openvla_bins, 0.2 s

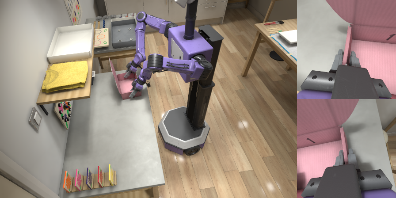R -194 -197 1683, -62 64 46, -24 -71 66, 14. L -136 -31 1542, -57 74 37, -25 -58 78, 24. Base. Camera 1150, -6 -67 -74

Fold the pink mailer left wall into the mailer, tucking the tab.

128 128 128 128 128 128 24 128 128 128 128 128 128 62 128 128 128
